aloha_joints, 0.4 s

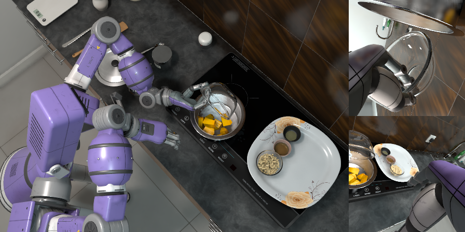R joints 157 10 -77 97 -88 103 -92, 414 75 412, 0 0 -100, 100 0 0, 96, tips 15 -12 123, 21 106 124, 4 106 125, -13 107 122. L joints -20 114 17 129 -44 -68 11, 560 317 280, 74 42 52, -63 70 34, 0, tips 15 -35 125, 25 -47 124, 4 -52 125, -12 -57 120. Torso joints 393. Camera 578 -305 1534, -10 37 -92, 100 6 -8
[-0.352, 1.995, 0.304, 2.253, -0.771, -1.195, 0.187, 0.00, 0.015, -0.035, 0.125, 0.025, -0.047, 0.124, 0.004, -0.052, 0.125, -0.012, -0.057, 0.120, 2.739, 0.177, -1.344, 1.701, -1.529, 1.796, -1.611, 1.00, 0.015, -0.012, 0.123, 0.021, 0.106, 0.124, 0.004, 0.106, 0.125, -0.013, 0.107, 0.122, 0.393]

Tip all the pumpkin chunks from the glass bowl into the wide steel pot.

[-0.381, 2.001, 0.300, 2.237, -0.840, -1.218, 0.185, 0.00, 0.021, -0.070, 0.107, 0.019, -0.034, 0.117, 0.004, -0.044, 0.120, -0.012, -0.050, 0.117, 2.739, 0.178, -1.344, 1.703, -1.528, 1.796, -1.610, 1.00, 0.015, -0.012, 0.123, 0.021, 0.106, 0.124, 0.004, 0.106, 0.125, -0.013, 0.107, 0.122, 0.393]
